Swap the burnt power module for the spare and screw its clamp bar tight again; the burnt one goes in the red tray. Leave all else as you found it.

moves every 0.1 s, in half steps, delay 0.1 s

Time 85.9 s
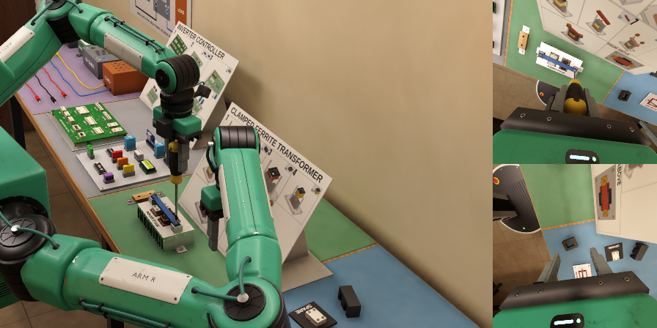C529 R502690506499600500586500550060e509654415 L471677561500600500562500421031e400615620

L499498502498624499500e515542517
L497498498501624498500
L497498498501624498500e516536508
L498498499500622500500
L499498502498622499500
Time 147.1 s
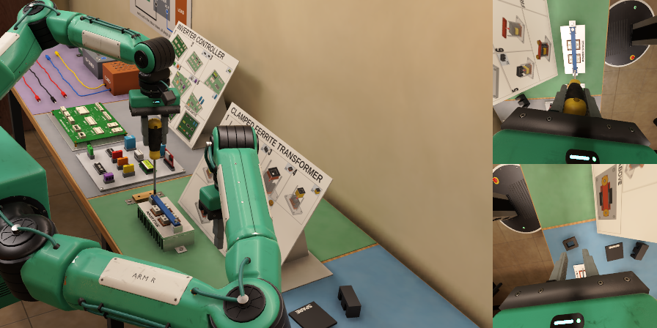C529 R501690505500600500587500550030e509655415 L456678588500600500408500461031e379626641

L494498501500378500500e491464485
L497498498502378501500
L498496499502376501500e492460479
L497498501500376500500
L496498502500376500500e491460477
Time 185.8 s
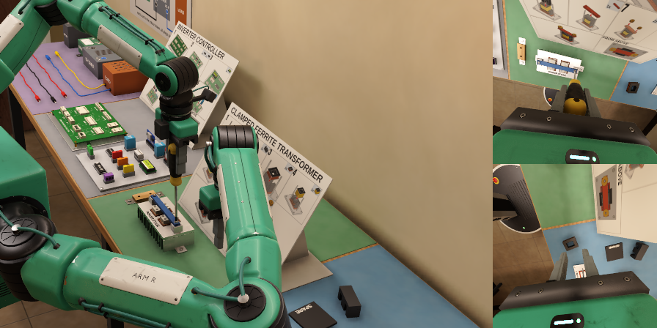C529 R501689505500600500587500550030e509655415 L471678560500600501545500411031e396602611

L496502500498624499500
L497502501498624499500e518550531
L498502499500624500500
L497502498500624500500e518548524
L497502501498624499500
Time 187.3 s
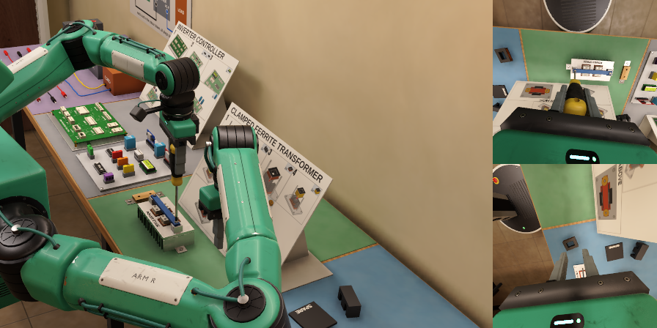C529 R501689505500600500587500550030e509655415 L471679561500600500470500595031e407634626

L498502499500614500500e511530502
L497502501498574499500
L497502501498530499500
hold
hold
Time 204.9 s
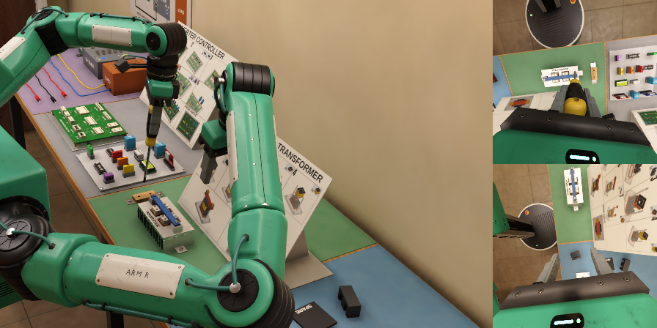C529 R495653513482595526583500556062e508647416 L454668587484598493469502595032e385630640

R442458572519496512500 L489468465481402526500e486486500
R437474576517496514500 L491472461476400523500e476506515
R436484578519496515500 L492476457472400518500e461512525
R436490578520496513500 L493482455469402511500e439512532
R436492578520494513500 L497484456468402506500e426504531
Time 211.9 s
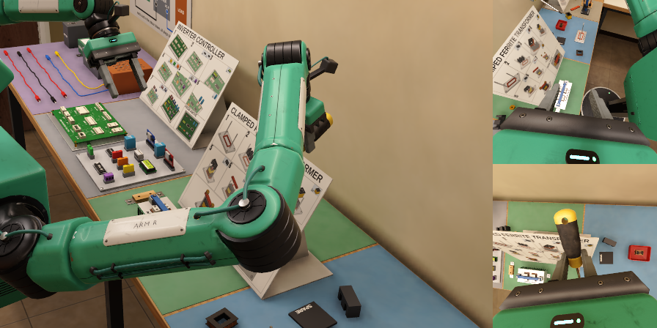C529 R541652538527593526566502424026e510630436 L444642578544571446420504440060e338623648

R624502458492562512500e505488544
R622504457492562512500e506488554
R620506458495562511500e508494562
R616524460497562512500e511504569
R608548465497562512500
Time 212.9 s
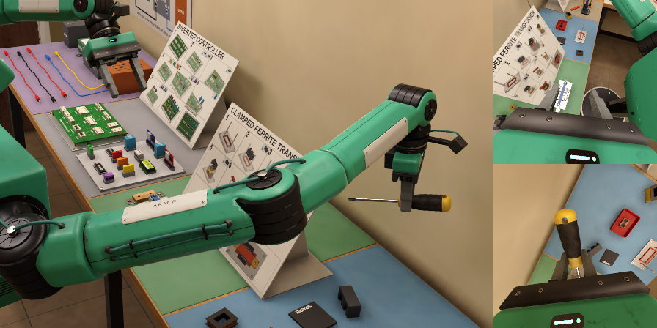C529 R591676521513599495460501408026e516636460 L444642578544571446420504440060e338623648

R494630501507562512500
R494628501510562511500
R497626501511562509500
R496612502509554508500
R496590502506538506500
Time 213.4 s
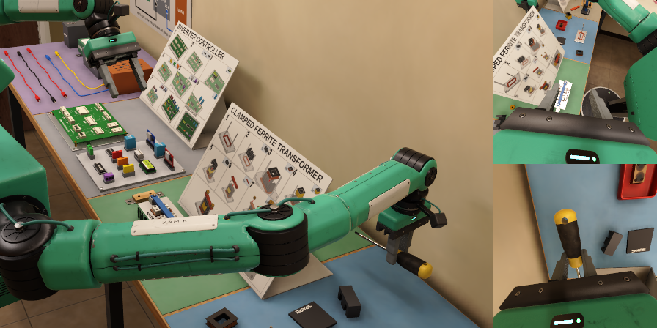C529 R591710522502600499418501443026e519652460 L444642578544571446420504440060e338623648

R496570502503522502500
R497558501e502524511
R497548498
R498534499
R497524501
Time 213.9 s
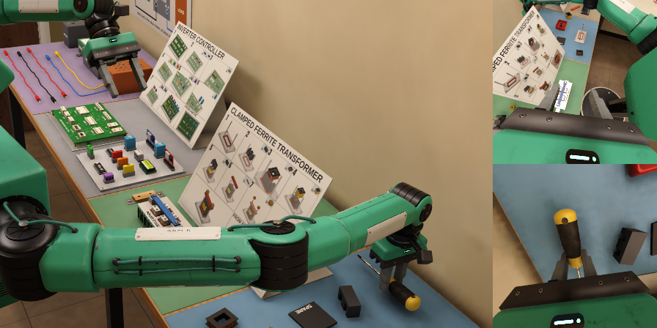C529 R590728522500600501411500455026e520660460 L444642578544571445420504440060e338623648

R497518501
R497510501
hold
R497498498
R497498498
hold
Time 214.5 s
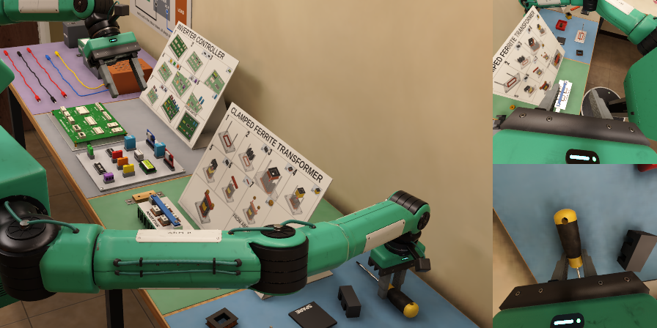C529 R590732522500600501411501455026e520663461 L444642578544571445420504440060e338623648

R498498499502502501517
hold
R497498501500500500500
hold
R496480500
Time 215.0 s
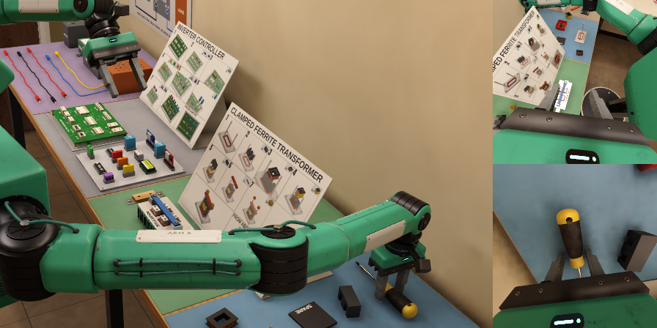C529 R591732522500600501411500455043e520663461 L444642578544571445420504440060e338623648

R497452498
R497418498
R493394496
R479386489
R456386476
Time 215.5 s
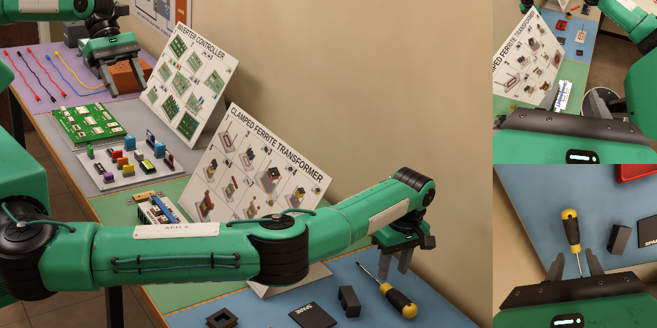C529 R590714522500600501411501455043e520656459 L444642578544571445420504440060e338623648

R442410468
R440446464
R453480473
R475496487
hold
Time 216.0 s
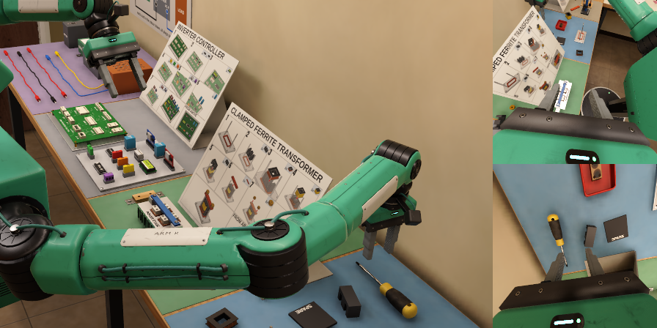C529 R578699515501600501411501455043e517648443 L443642578544571445420504440060e338623648

hold
hold
hold
hold
hold
hold
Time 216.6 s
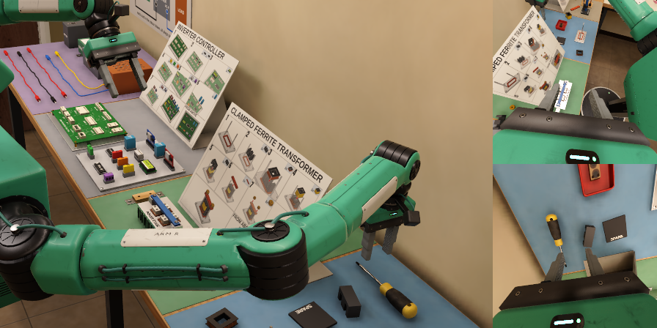C529 R577699515500600501411500455043e517648442 L444642578544571445420504440060e338623648

hold
hold
hold
hold
hold
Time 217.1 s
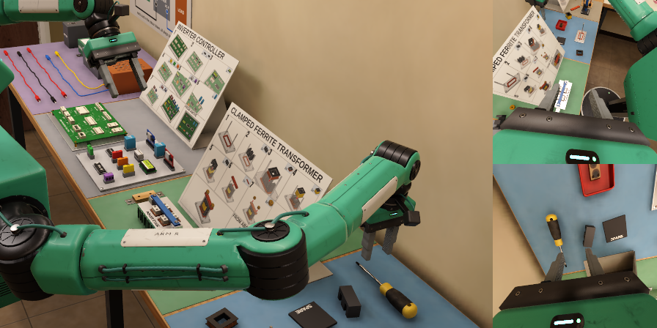C529 R577699515500600501411500455043e517648442 L444642578544571445420504440060e338623648

done
